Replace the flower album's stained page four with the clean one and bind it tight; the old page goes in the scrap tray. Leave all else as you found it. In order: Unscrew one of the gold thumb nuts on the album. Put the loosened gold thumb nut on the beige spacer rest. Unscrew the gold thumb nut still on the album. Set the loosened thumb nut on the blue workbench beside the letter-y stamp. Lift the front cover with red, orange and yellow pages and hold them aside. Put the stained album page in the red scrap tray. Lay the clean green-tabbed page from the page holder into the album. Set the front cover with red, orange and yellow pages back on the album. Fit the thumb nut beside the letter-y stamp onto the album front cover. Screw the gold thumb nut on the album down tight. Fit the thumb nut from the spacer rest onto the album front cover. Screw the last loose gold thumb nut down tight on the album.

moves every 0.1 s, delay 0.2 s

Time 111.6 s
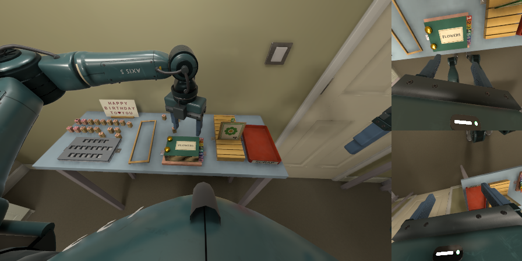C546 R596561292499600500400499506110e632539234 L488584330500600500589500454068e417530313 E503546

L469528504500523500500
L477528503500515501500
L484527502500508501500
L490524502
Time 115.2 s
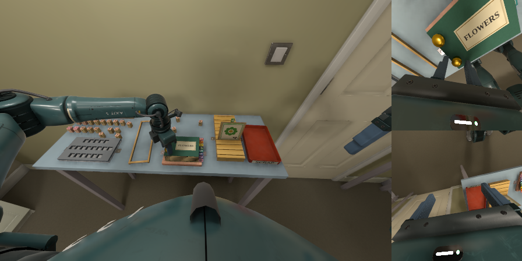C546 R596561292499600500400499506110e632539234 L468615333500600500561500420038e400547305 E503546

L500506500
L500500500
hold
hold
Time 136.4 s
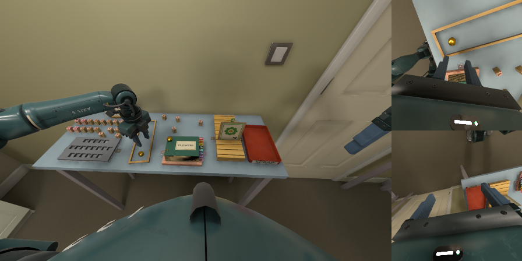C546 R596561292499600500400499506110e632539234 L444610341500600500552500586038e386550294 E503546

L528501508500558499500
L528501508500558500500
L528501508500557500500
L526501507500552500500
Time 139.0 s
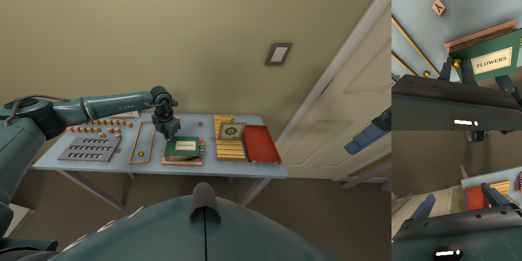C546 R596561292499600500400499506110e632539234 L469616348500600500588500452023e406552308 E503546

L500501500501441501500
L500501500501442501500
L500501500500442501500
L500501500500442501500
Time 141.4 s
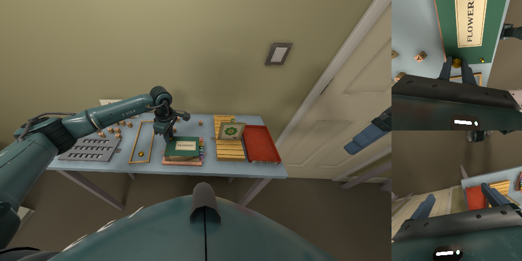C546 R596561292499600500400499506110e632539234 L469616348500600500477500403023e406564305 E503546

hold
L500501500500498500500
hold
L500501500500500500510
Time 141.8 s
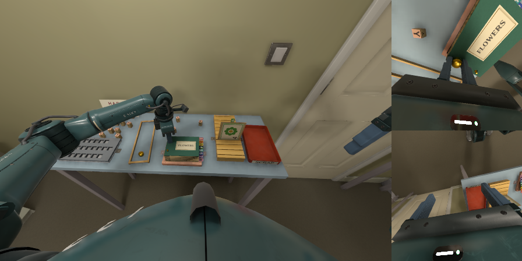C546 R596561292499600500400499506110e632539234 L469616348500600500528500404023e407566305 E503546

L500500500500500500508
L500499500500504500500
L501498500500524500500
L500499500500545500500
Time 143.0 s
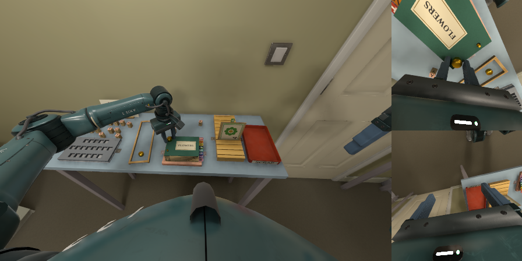C546 R596561292499600500400499506110e632539234 L469616348500600500412500452031e406561306 E503546

L500500500499558499500
L500500500500558500500
L500500500500558500500
L500500500499558499500
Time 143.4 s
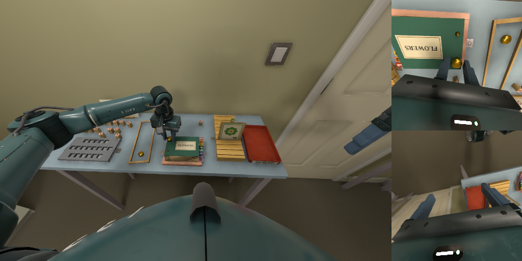C546 R596561292499600500400499506110e632539234 L469616348500600500406500533031e406559306 E503546

L500500500499558499500e500493502
L500500500500558500500
L500500500500559500500
L500500500499559500500
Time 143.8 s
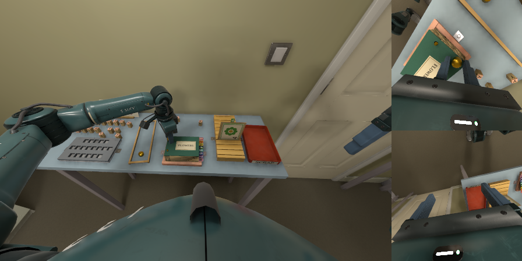C546 R596561292499600500400499506110e632539234 L469616348500600500461500592031e406557307 E503546

L499500500499558499500
L500500500499558499500
L500500500499558500500
L500500500500558500500
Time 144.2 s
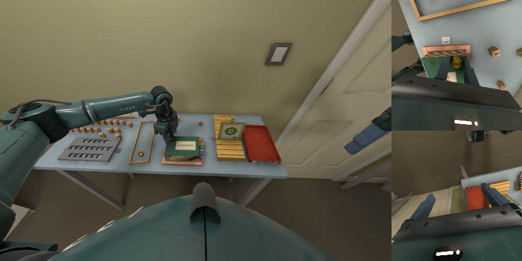C546 R596561292499600500400499506110e632539234 L469616348500600500542500591031e406555307 E503546

L500499500500558500500
L500500500499558500500
L500500500499558500500
L500500500499558499500
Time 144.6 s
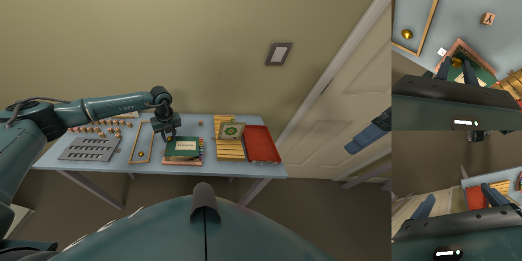C546 R596561292499600500400499506110e632539234 L469616348500600500595500530031e405553308 E503546

L500500500499559499500
L500500500499555500489
L500500501500535500500
L500501500500510500500
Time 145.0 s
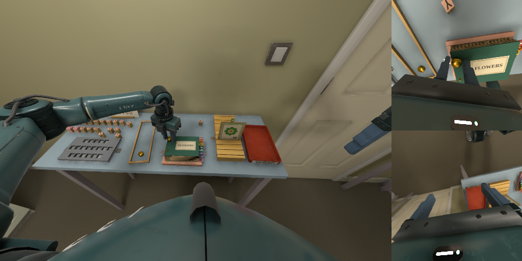C546 R596561292499600500400499506110e632539234 L469616348500600500586500449031e406552308 E503546

L500501500501479500500
L500501500501456500500
L500501500501444500500e500500500
L500501500500442501500
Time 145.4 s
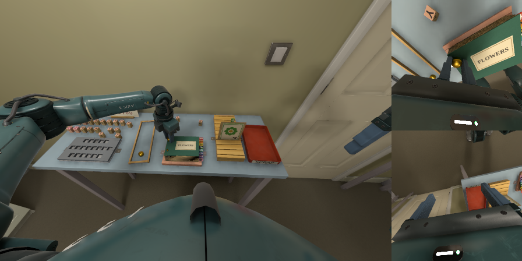C546 R596561292499600500400499506110e632539234 L469616348500600500575500434023e406552308 E503546

L500501500500442501500
L500501500501442501500
L499501500501441501500
L499501500501441501500
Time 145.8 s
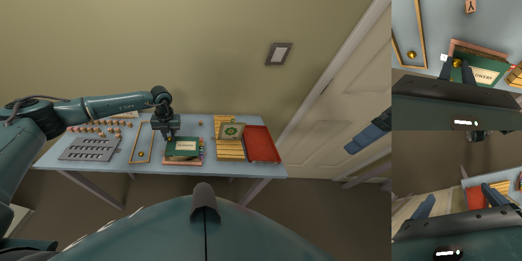C546 R596561292499600500400499506110e632539234 L469616348500600500600500509023e406552308 E503546

L499501500500442501500
L500501500500442501500
L500501500500441501500
L500501500501441501500
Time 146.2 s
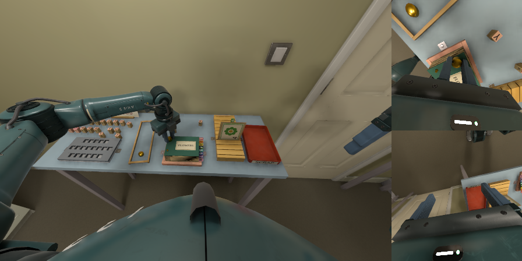C546 R596561292499600500400499506110e632539234 L469616348500600500560500580023e406554307 E503546

L500501500501442501500
L500501500500442501500
L500501500501442500500
L500501500501442501500
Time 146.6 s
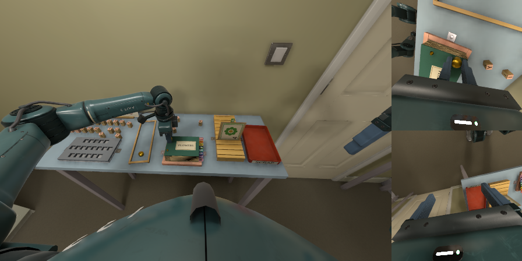C546 R596561292499600500400499506110e632539234 L469616348500600500481500598023e406556307 E503546

L500501500501442501500e501502500
L500501500501441501500
L500501500501441501500
L500501500501442501500
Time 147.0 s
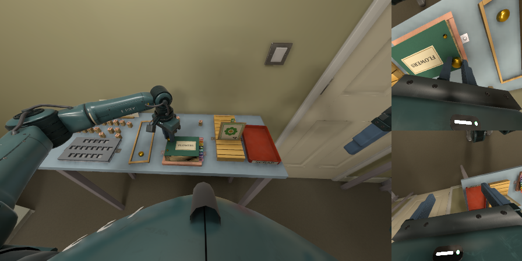C546 R596561292499600500400499506110e632539234 L469616348500600500415500552023e406558307 E503546

L500501500501442501500
L500501500500442501500
L500501500500442501500
L500501500500442501500
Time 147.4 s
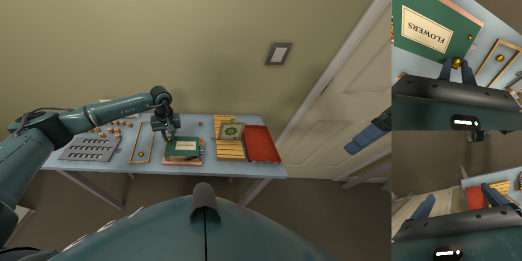C546 R596561292499600500400499506110e632539234 L469616348500600500404500472023e406560306 E503546

L500501500500441501500
L500501500500442501500
L500501500500442501500
L500501500500446501500
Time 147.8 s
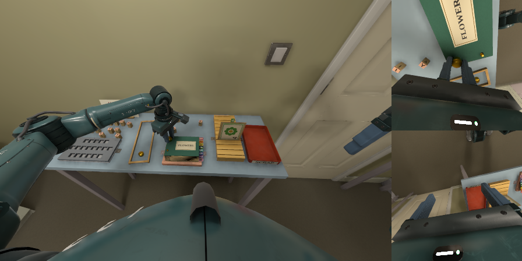C546 R596561292499600500400499506110e632539234 L469616348500600500456500410023e406563306 E503546

L500501500500465501500
L500501500500486501500
L500501500500497500500
hold
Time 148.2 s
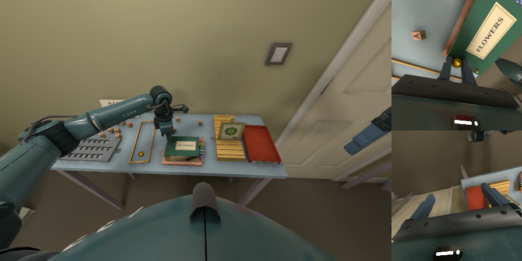C546 R596561292499600500400499506110e632539234 L469616348500600500525500403023e407566305 E503546

L500501500500500500510
L500500500500501500508
L501500500500505500500
L501499500500523500500e499493502
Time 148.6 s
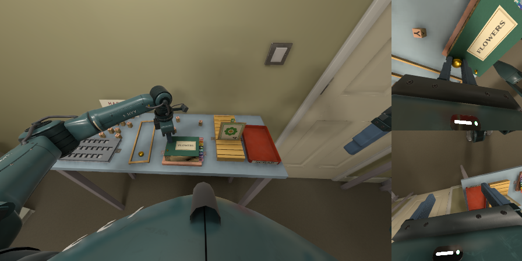C546 R596561292499600500400499506110e632539234 L468616348500600500528500404027e407566305 E503546

L500499500500544500500
L499499500500556500500
L500500500499558500500
L500500500499558499500
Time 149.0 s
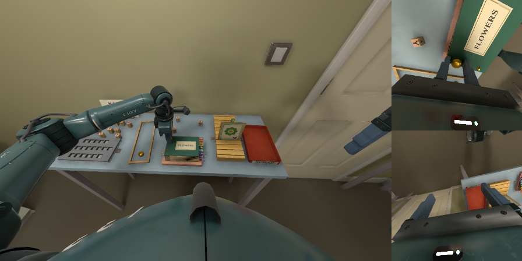C546 R596561292499600500400499506110e632539234 L469616348500600500497500400031e407564305 E503546

L501500500499558499500
L500500500500558499500
L500500500500558500500
L500500500499559500500
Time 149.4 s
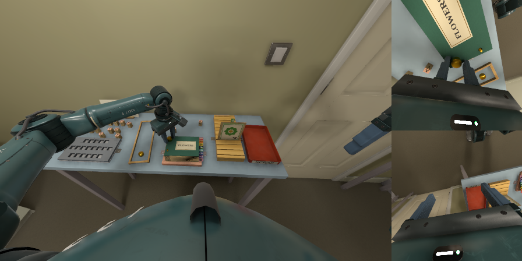C546 R596561292499600500400499506110e632539234 L469616348500600500424500435031e406561306 E503546

L500500500499559500500
L500500500499558499500
L500500500500558499500
L500500500500558499500
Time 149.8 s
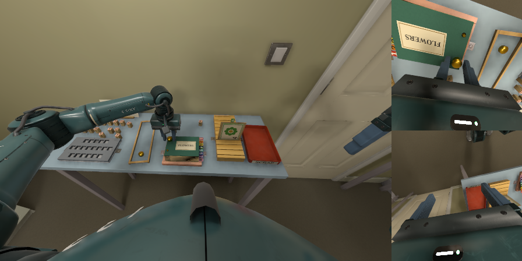C546 R596561292499600500400499506110e632539234 L469616348500600500401500513031e406559307 E503546

L500500500500558500500
L499500500499558500500
L500500500499558500500
L500500500499558499500
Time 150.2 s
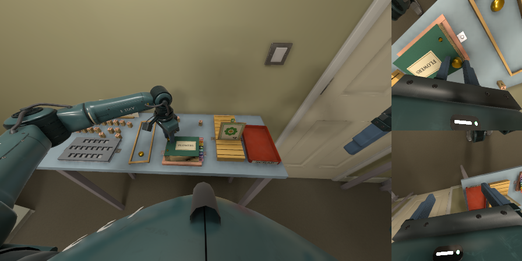C546 R596561292499600500400499506110e632539234 L469616348500600500443500582031e406557307 E503546

L500500500500559499500
L500500500500558500500
L500499500499558500500
L500500500499558500500
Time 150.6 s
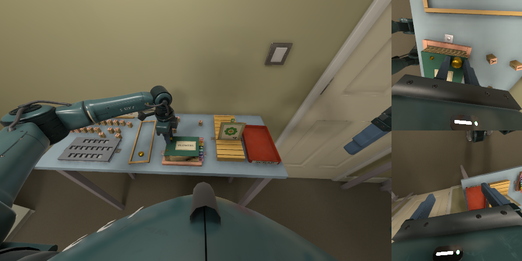C546 R596561292499600500400499506110e632539234 L469616348500600500522500598031e406555307 E503546

L500500500499558500500
L500500500500559500500
L500500501499558499500
L500500500499558499500
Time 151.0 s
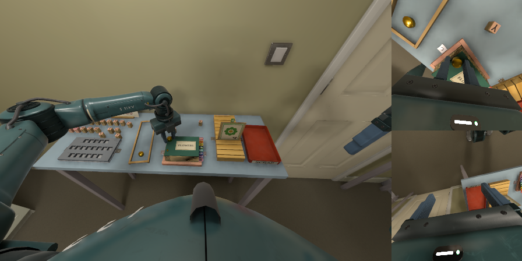C546 R596561292499600500400499506110e632539234 L469616348500600500587500549031e406554308 E503546

L500500500499558500500
L500500500500559500500
L500500500500555500488
L500500500500535500500
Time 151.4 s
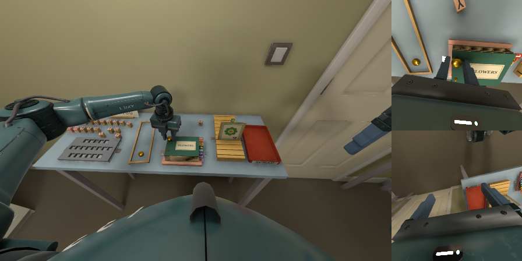C546 R596561292499600500400499506110e632539234 L469616348500600500595500469031e406552308 E503546

L500501500500510500500
L500501500500479500500
L500501500500455500500e500500500
L500501500500444500500
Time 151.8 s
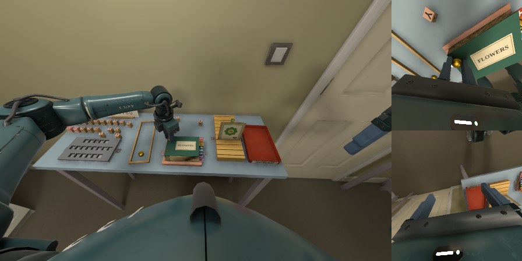C546 R596561292499600500400499506110e632539234 L469616348500600500568500426023e406552308 E503546

L500501500500442500500
L500501500501442500500
L499501500501442501500
L499501500501442501500
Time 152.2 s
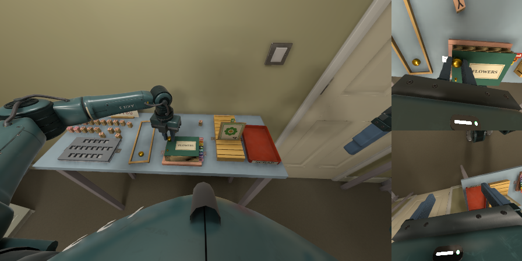C546 R596561292499600500400499506110e632539234 L469616348500600500599500489023e406552308 E503546

L499501500500441501500
L499501500500441501500
L500501500501442501500
L500501500501442501500
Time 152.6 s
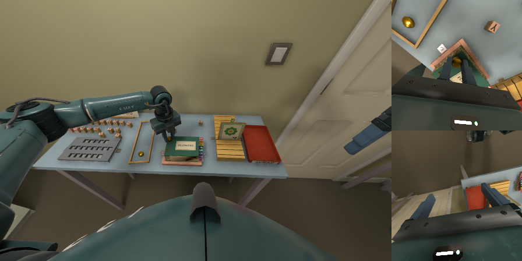C546 R596561292499600500400499506110e632539234 L469615348500600500575500566023e406554307 E503546

L499501500500442501500
L499501500500442500500e500501500
L500501500501442501500
L500501500501441501500
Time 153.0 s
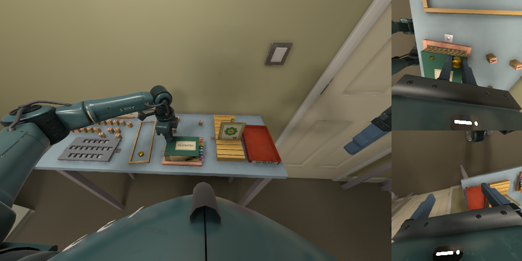C546 R596561292499600500400499506110e632539234 L469615348500600500502500600023e406556307 E503546

L500501500501441501500
L500501500501442501500
L500501500501442501500
L500501500501442501500
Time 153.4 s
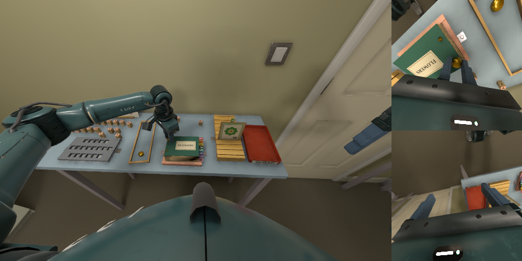C546 R596561292499600500400499506110e632539234 L469615348500600500427500568023e406557307 E503546

L500501500501442501500
L500501500501442501500
L500501500501442501500
L501501500500442501500
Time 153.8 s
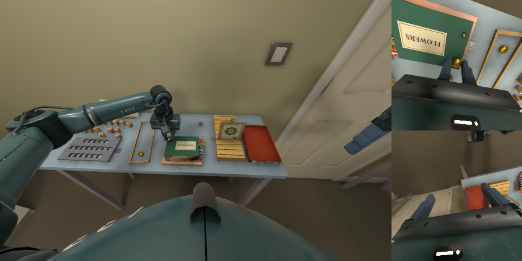C546 R596561292499600500400499506110e632539234 L469615348500600500400500492023e406559306 E503546

L501501500500442500500
L500501500500442500500
L500501500501441501500
L501501500501441501500
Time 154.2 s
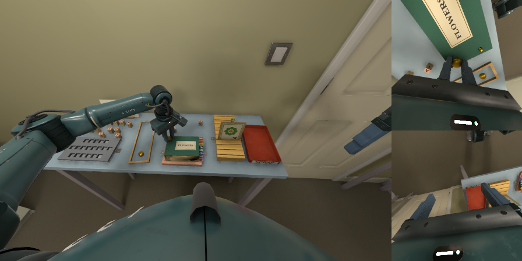C546 R596561292499600500400499506110e632539234 L469615348500600500439500421023e406562306 E503546

L501501500500446501500e502503500
L501500500500465500500
L501498500
hold
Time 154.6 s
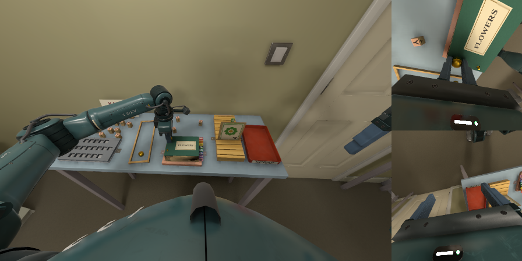C546 R596561292499600500400499506110e632539234 L469615348500600500516500401023e407564305 E503546

hold
hold
L500494500500500500490
L500490501
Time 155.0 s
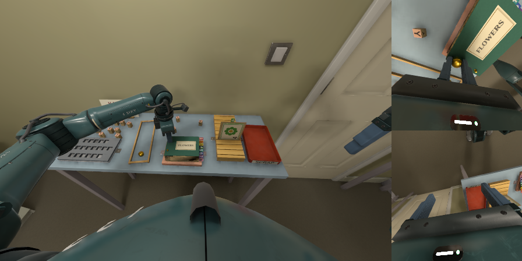C546 R596561292499600500400499506110e632539234 L469615348500600500527500404023e407564305 E503546

L498490504500499500500
L495494508
L490498516500498500500
L485500525500496500500
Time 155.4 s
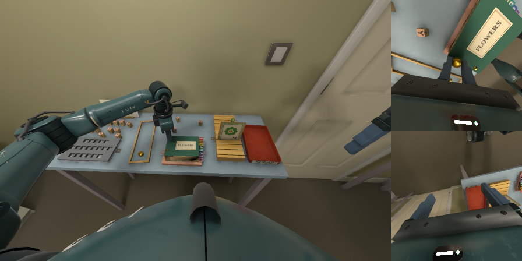C546 R596561292499600500400499506110e632539234 L468611349500600500528500404022e407563306 E503546

L480500535500495500500
L476500541501494500500
L477500539501494500500
L480502533501495500500
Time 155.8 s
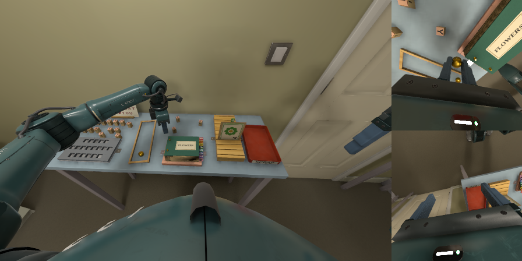C546 R596561292499600500400499506110e632539234 L461611360500600499533499406022e408561307 E503546

L486511523501496500500
L492522514501495501500
L497534506500495501500
L499538502500495500500
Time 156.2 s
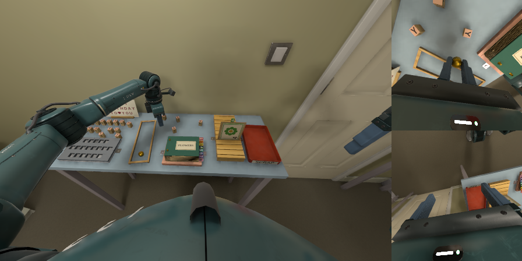C546 R596561292499600500400499506110e632539234 L454614373500600500540500408022e413560309 E503546

L499533500
L500523499501498500500
L500513500
L500507500500500500515
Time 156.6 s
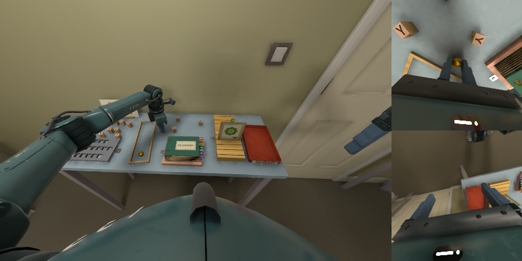C546 R596561292499600500400499506110e632539234 L454628374500600500545500411022e416565309 E503546

L500502500
hold
hold
hold
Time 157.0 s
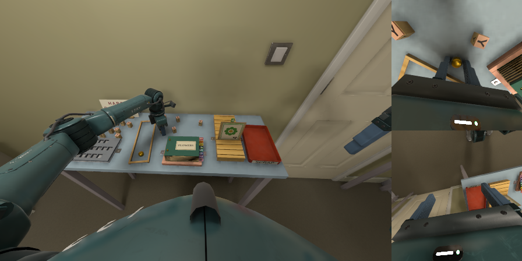C546 R596561292499600500400499506110e632539234 L454631374500600500546500411037e417567309 E503546

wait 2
R497501502500501501500
R493503506500503503500
R488506511500506505500
R483508515499508507500e500506515
R477509518499510509500e499507519
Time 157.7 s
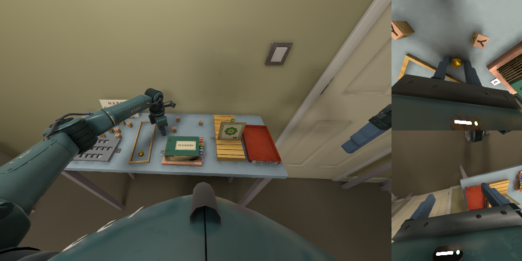C546 R595561293498600500400498508110e632540236 L454631374500600500546500411037e417567309 E503546

R471509521498513510500e498506524
R465510523497514511500e495509529
R459509526495515510500e493506535
R454509526493517509500e490504539
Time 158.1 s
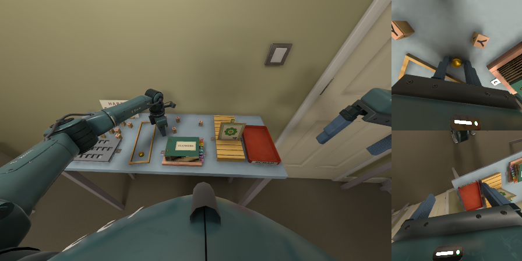C546 R586566300486599499403487522110e631544244 L454632373500600500546500411037e417567309 E503546

R451507525492518508500e486499542
R448506523491519506500e485495540
R447506521490520503500e481488542
R448507519490521500500e477483542 Le500499501
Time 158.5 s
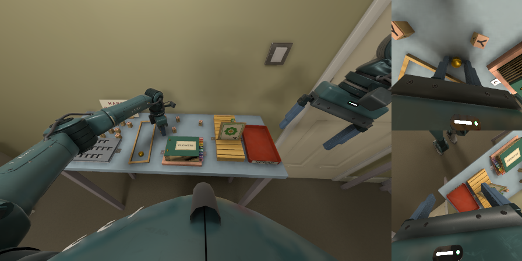C546 R568569311473596495414478546110e627545260 L454631374500600500546500411037e417567309 E503546

R450508517490522497500e475479539 Le499499501
R454508515491523494500e473475536
R460509513492524492500e470469532
R466510512494524490500e469466527
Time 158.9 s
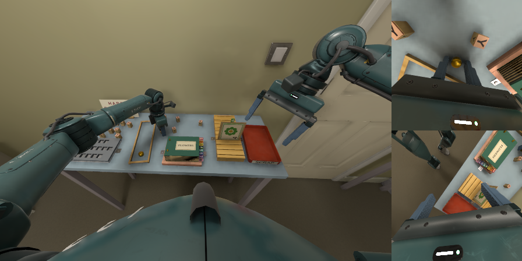C546 R546572319470595490432487572110e618539277 L454631374500600500546500411037e417566309 E503546

R473511513496524489500e469467522
R480510513498524489500e471469517
R487509513500523489500e473470512
R492507513502521489500e475471508
